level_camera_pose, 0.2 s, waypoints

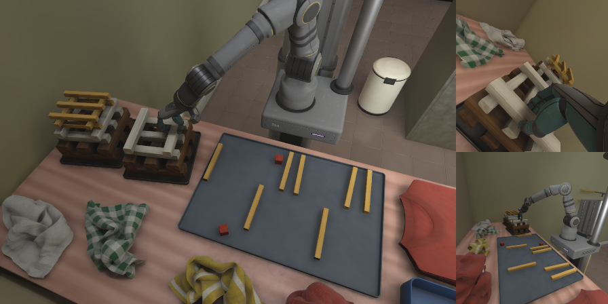R -190 653 579, 0 100 0, -99 0 11, 22, tips 13 21 105, 18 55 105, 4 55 105. Base. Camera 790, -3 80 60, 100 3 0
R452663395500600500401500511022t500500500i500500500m500500500 B500500500

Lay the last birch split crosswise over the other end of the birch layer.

R453663395500600500401500511024t500498500i500502500m500501500
